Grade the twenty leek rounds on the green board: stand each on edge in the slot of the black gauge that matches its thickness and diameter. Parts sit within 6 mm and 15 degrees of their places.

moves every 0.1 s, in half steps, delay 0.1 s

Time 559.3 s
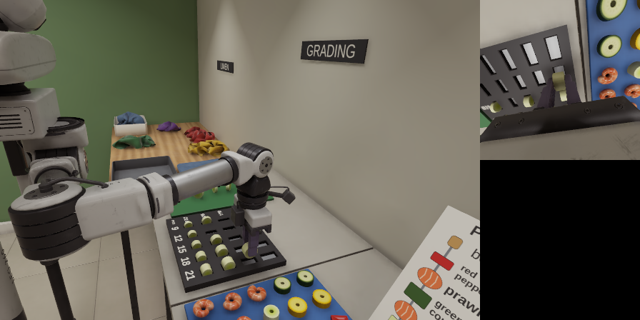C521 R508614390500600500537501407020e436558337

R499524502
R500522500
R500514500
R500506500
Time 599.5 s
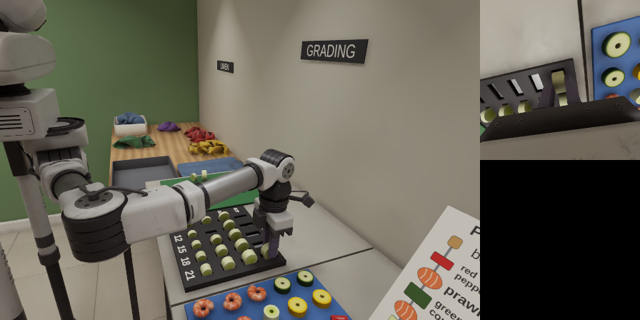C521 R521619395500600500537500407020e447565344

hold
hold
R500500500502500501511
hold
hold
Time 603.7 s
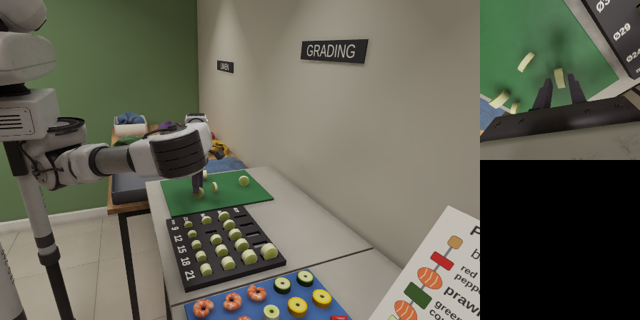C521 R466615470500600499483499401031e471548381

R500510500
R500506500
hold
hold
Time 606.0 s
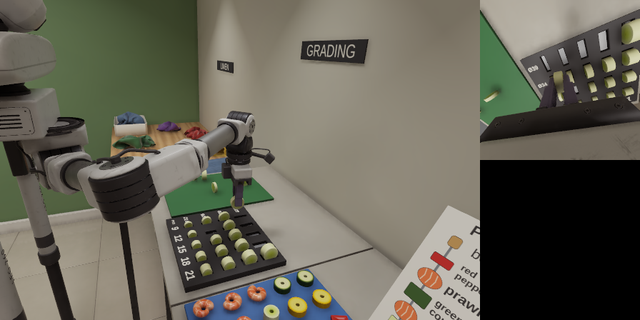C521 R502605428499600500526501404014e455553353

R552534443501482498500
R532536464500490500500
R515528483
R506516494498498499500
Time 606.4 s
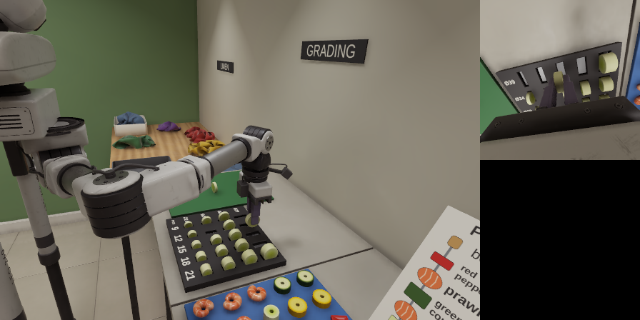C521 R511612417499600500537501407014e453558350

R500506500
R499502502
hold
hold
R500506500
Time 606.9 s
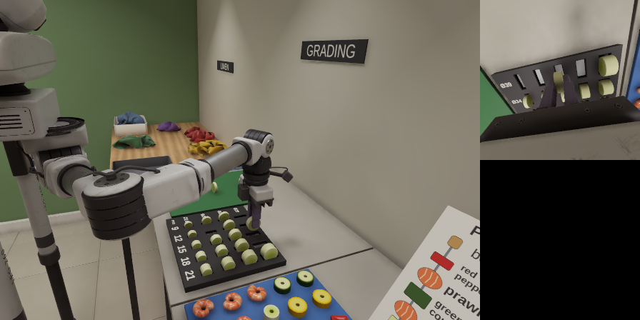C521 R512613417500600500537500407014e453559350

R502516501
R502524501
R502526501
R500522500
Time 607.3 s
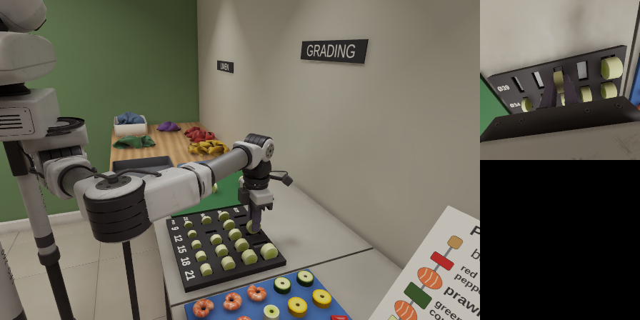C521 R512617417500600500537500407014e453560350

R499516502
R499508502
hold
hold
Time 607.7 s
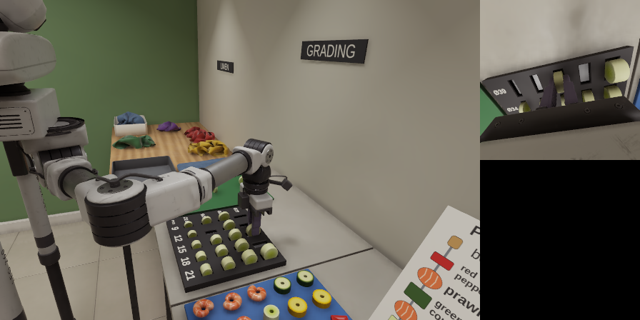C521 R512619417500600500537500407014e453562350

R500500500502500501511
hold
hold
hold
R500492500
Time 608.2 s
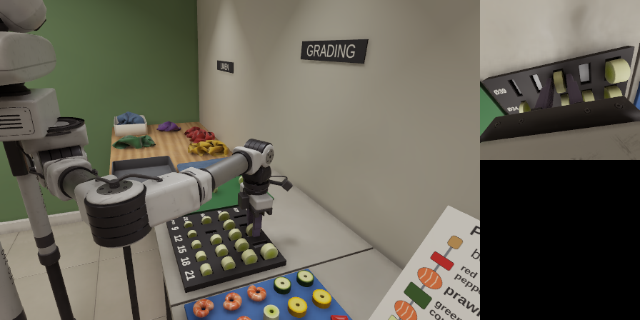C521 R512619417499600500537501407025e453562349

R500480500
R500460500
R500444500
R499438513500502500503
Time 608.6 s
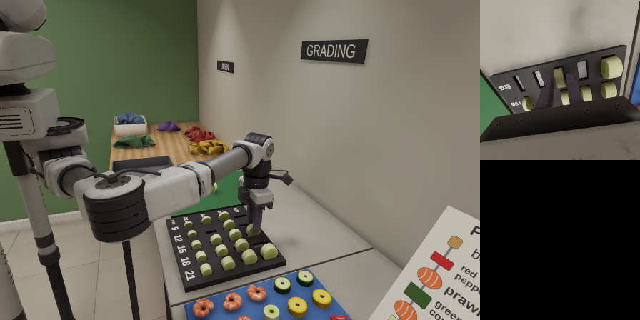C521 R512614417500600500537501407025e453560350

R498446534500504500500e517474522
R494460562500508500500e530482535
R492472587498510499500e543482553
R492482603500512500500
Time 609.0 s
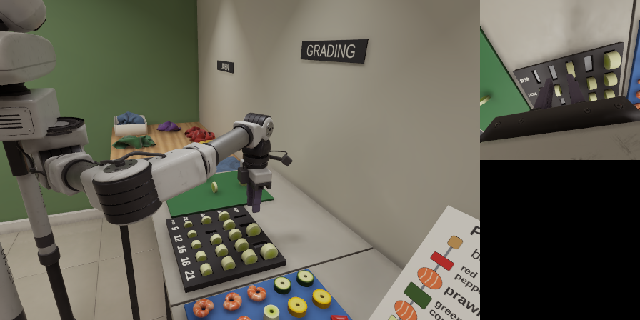C521 R511603426500600501533501406028e456555354

R492490611500512500500
R493494609500512500500
R490498610500512500500
R490502610500512500500
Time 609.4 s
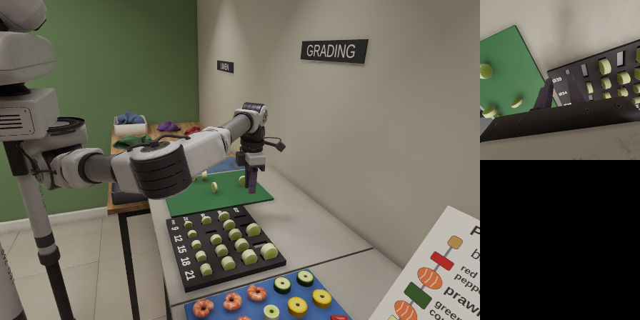C521 R510601449500600500525500403028e466551368

R490506610500512500500
R493508609500514500500
R493510609501514498500
R492516606501512498500
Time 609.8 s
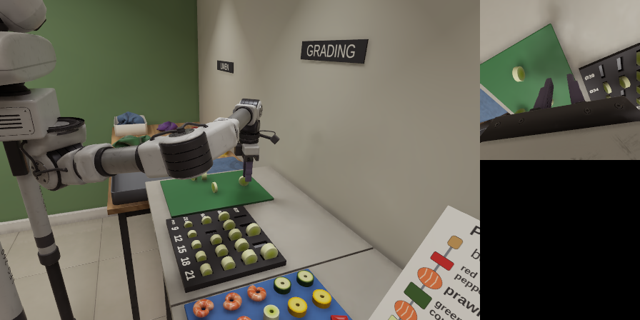C521 R508602471500600499516499401028e474550386

R492520603500510500500
R494524588500510500500
R495524565500508500500e510520559
R497522538
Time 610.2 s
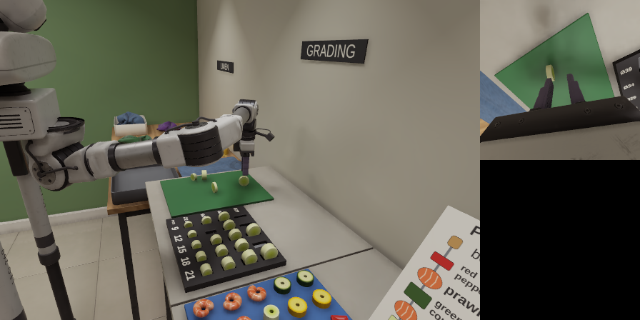C521 R507607491500600499508499400028e478551405

R500516519503502499500
R500510507
hold
hold
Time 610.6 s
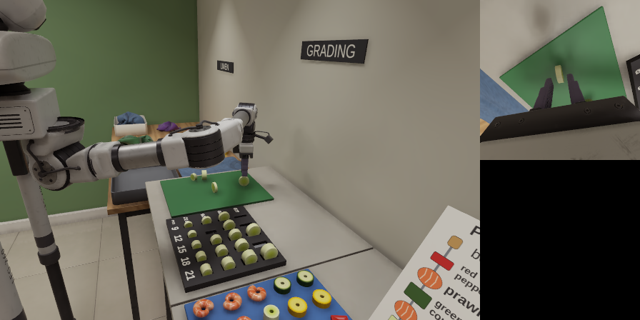C521 R507610495500600500507500400028e479554410

hold
R501512498
R500524500500502500500
R502532501
R501532503
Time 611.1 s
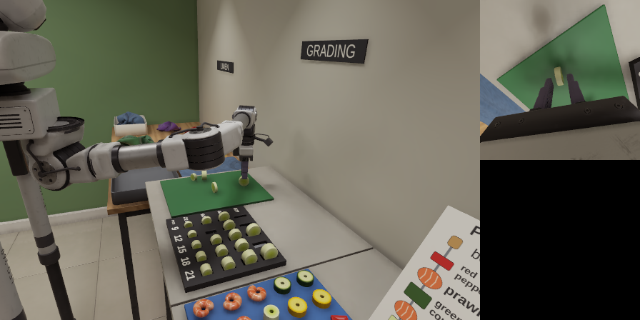C521 R507613495500600500506500400028e479555409

R500526500
R498516499500500500482
R501508498
R500506500
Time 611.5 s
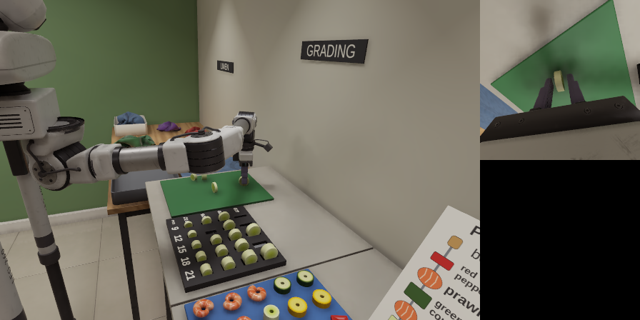C521 R507618495500600500506500400028e480557410

hold
hold
R500500500500500500497
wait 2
R501486498
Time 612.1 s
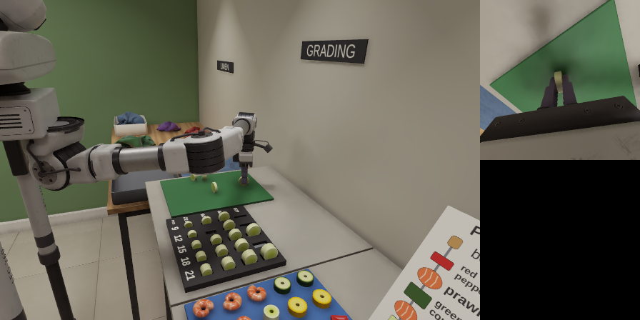C521 R507618495500600500506500400011e480558409

R501470494
R500454469500496500500
R500448443500492500500
R501454416500488500500
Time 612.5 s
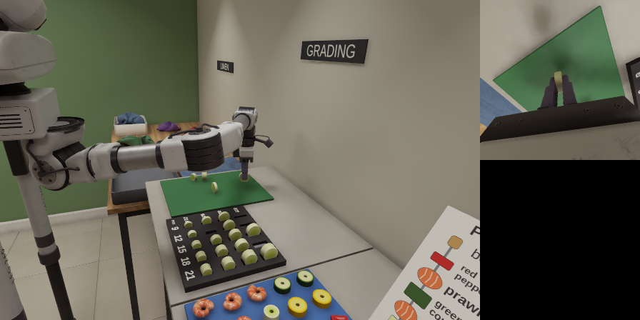C521 R507611491500600500508500400011e479555407

R503464401500486500500
R501476392500486500500
R501484390500484500500
R501492390499484502500
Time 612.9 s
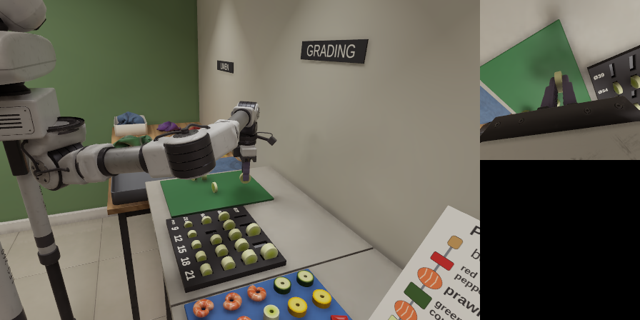C521 R507605471500600501517500402011e475551389

R503496391499484502500
R503504391500486500500
R503508391500486500500
R501518392500486500500
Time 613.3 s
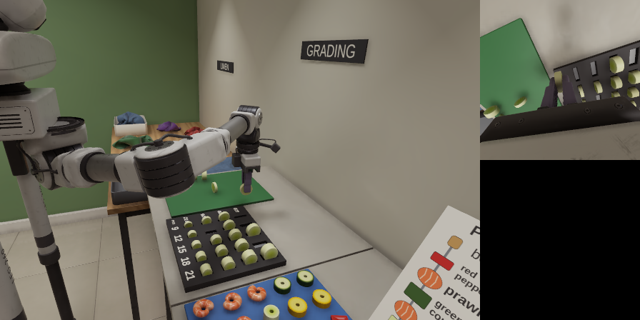C521 R507604448500600501528501404011e467552370

R503526401497486501500e455526432
R502534426497490501500
R500536455500494500500
R500528481
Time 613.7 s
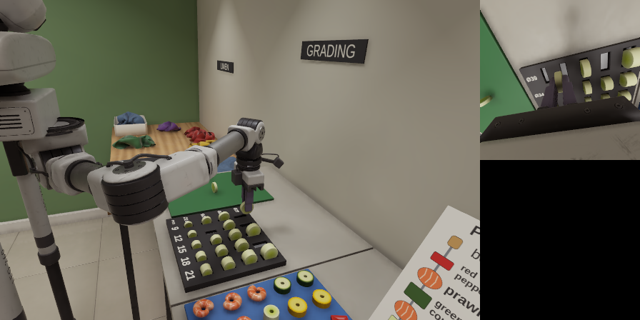C521 R507610430500600500536500407011e458556356

R500518496
hold
R500502500
hold
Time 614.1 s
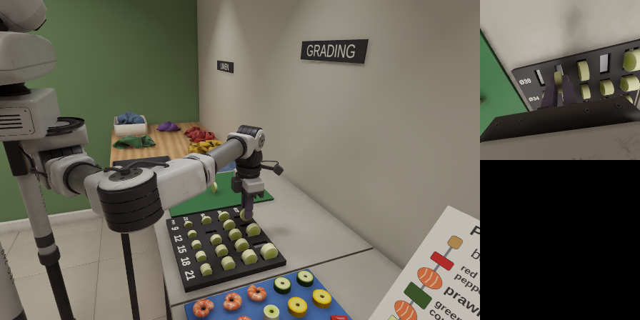C521 R507613428500600501537500407011e457559354

hold
R501508498
R501516498
R501522498
R500524500
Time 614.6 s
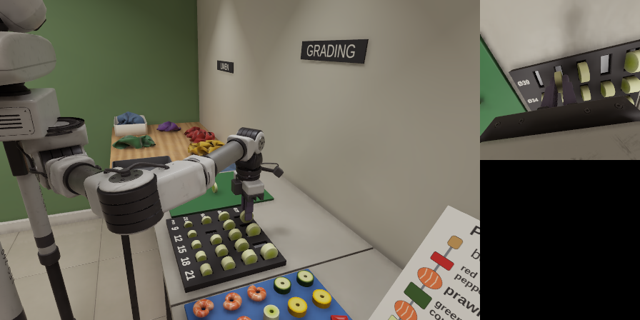C521 R507615428500600500537500407011e456559354

R500522500
R500516500
R500508500
hold
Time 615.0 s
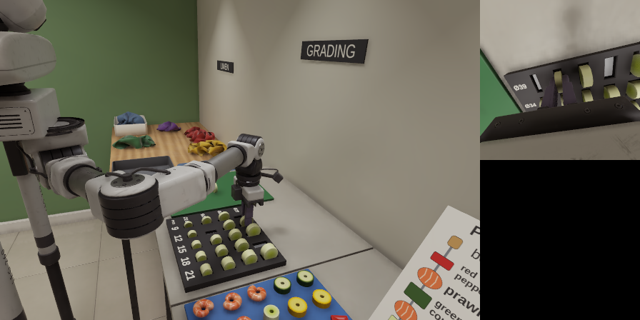C521 R507619428500600500537500407011e457561353

hold
R500500500500500500511
hold
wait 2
R500498500
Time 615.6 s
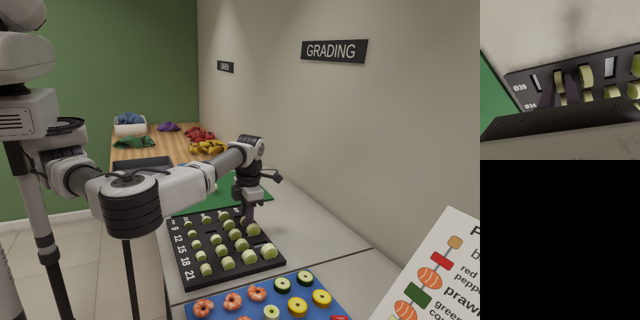C521 R507619428500600500537500407022e457561353

R500484500
R500466500
R499446502
R496434507499504502503
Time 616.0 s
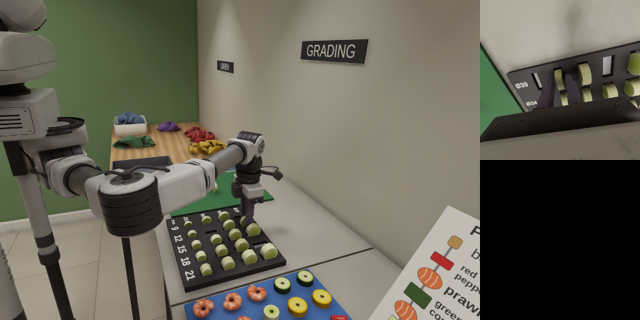C521 R507616428500600501537500407022e456560354

R485438528499524502500
R470450555500544500500
R458468578500562500500
R451480590500574500500
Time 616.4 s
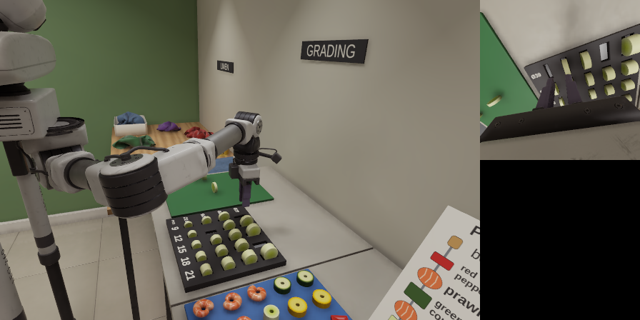C521 R504604434500600500522500402025e458552357

R448492595500580500500
R448500595500582500500e532472562
R448506595500582500500
R448512595500582500500
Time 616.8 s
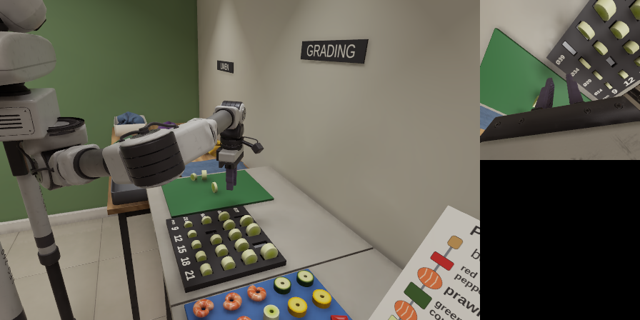C521 R494601453501600500468500405025e464545368

R448518595502580501500
R450522591502578501500
R461526573500564500500
R473528551500546500500
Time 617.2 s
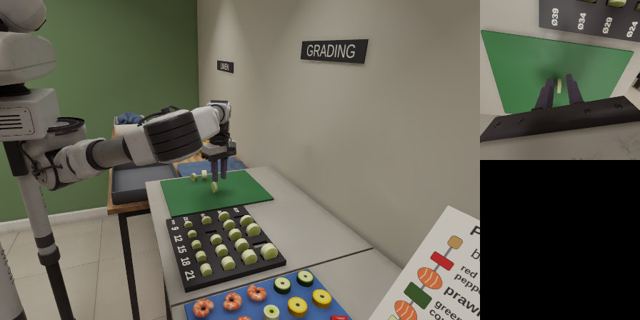C521 R484605472500600500422500438025e469539384

R485524528502524501500
R494514513502510501500
R499506502
R500502500
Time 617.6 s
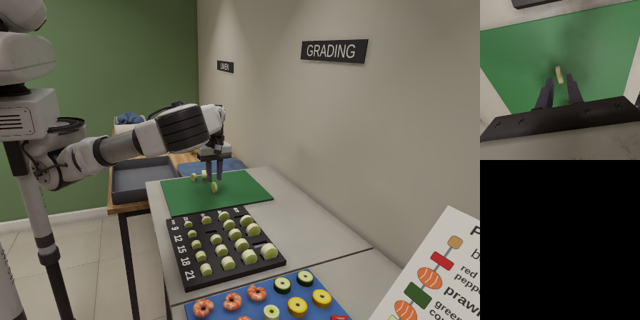C521 R480609480500600500410500456025e472538391

hold
hold
R502512501
R502524501500498500500e508518503
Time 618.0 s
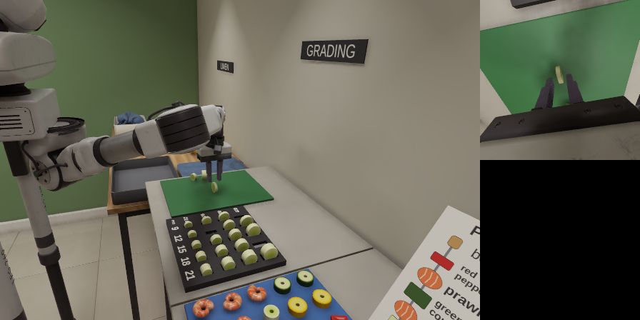C521 R480610480500600500410500457025e472538391

R501532503
R500534500
R500526500
R500516500500500500483
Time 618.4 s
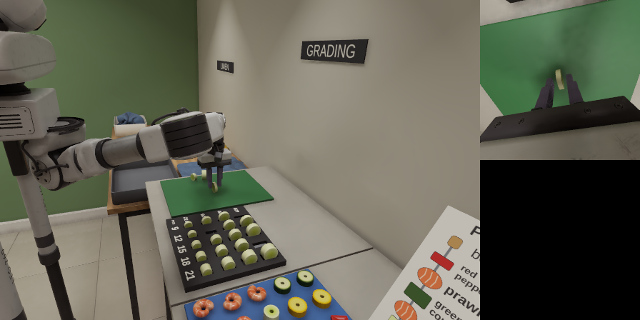C521 R480616480500600500410500456025e473542392

R500508500
R500506500
hold
hold
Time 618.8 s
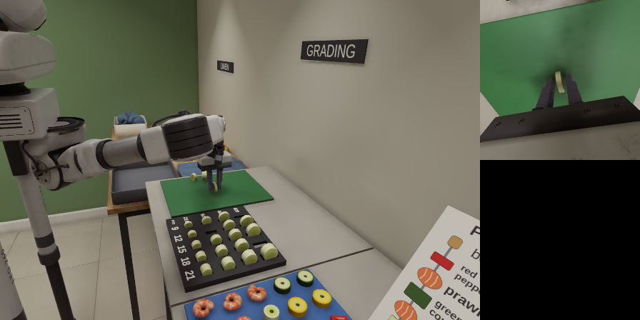C521 R480618480500600500410500456015e474543392

hold
hold
R500498500500500500497
hold
hold
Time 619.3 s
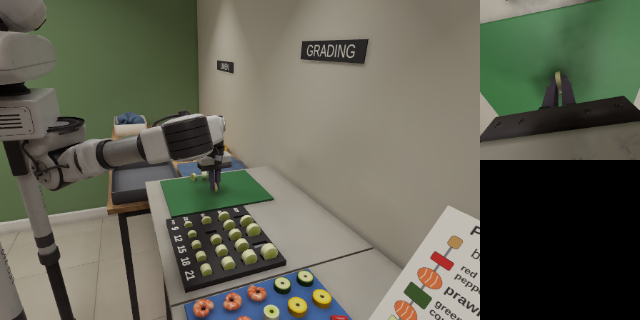C521 R480618480500600500410500456008e474543392

hold
R501486498500498500500
R503468495500494500500
R515450476500474500500
R527444453500452500500
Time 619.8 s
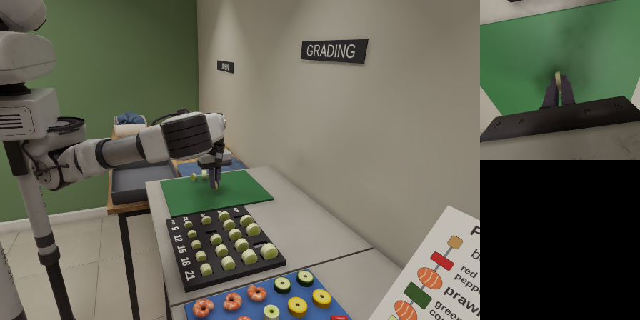C521 R480615480500600500411500454008e473542391

R536452435500434500500
R541466427500424500500
R542480425500420500500
R544490426500420500500
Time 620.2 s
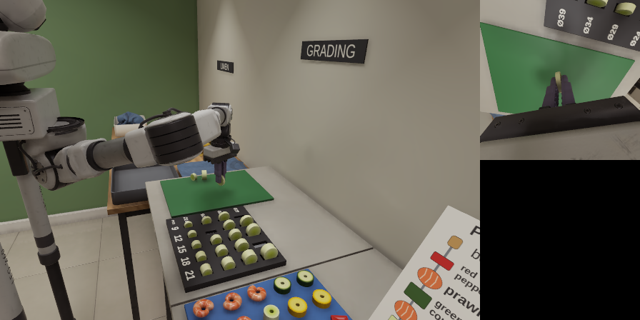C521 R487605468500600500438500421008e469541380

R545498424500420500500
R545504424500418500500e480538445
R543514423500418500500e480542450
R540524428500422500500
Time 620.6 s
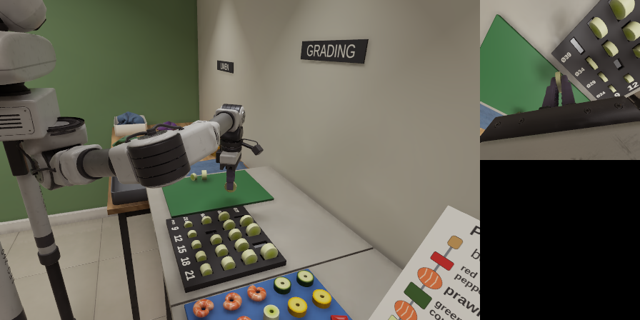C521 R496604452500600500491500400008e464547368

R532534445500440500500
R522538462498460499500
R512532481498480499500
R503520495500492500500
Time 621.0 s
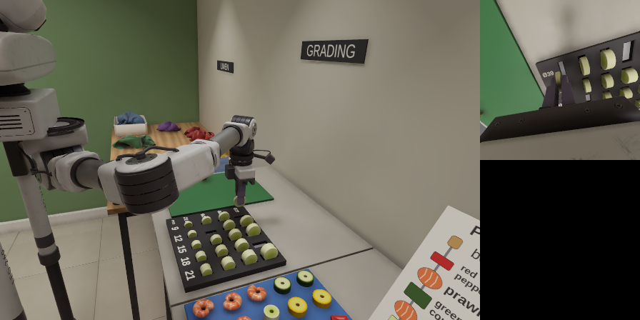C521 R503610440499600500534500406008e461555360

R500508500
hold
hold
hold
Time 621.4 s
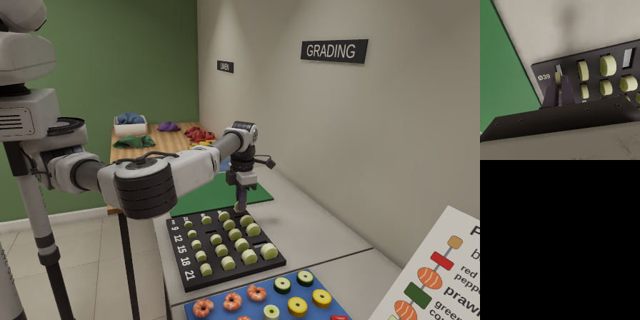C521 R503613439499600500537500407008e461556360

R502508501
R502516501
R501524503
R499526502
R500522500
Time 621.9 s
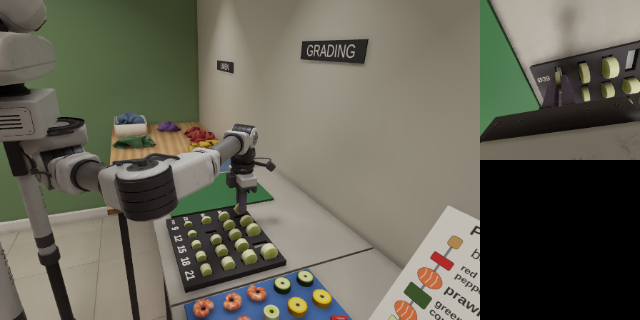C521 R503616439499600500537500407008e461558360

R501514498
R500508500
hold
hold
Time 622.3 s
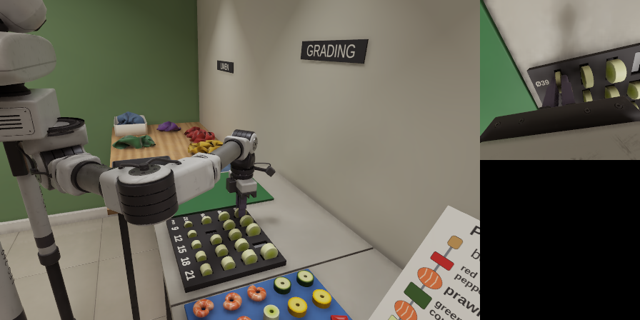C521 R503619439499600500537500407008e462559360

hold
R500500500500502500512
hold
hold
hold
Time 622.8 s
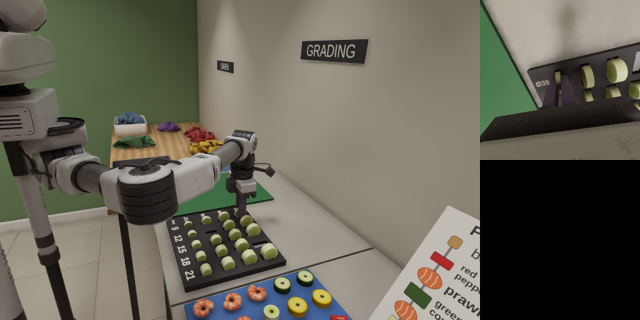C521 R503619439499600500537500407008e462559360

hold
hold
R500492500
R500478500
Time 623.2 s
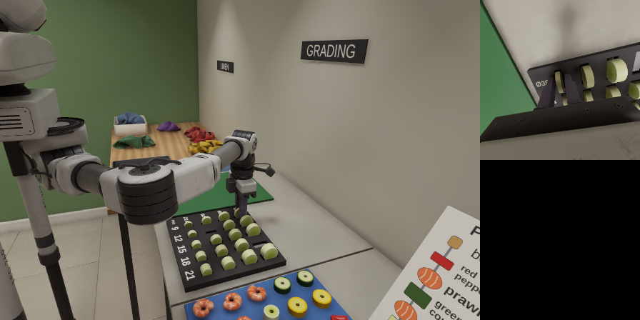C521 R503619439499600500537500407020e462559360

R500460500
R500442500
R492438509500504500503
R479446529500514500500
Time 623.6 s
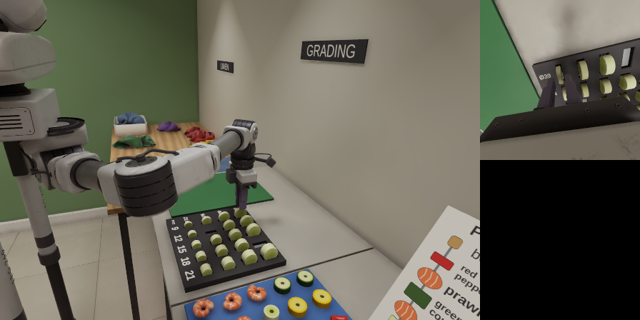C521 R503610440500600500536500407020e461555360

R462460554498524499500
R447472573498534499500
R440482585500540500500
R435490589502542501500e528478558
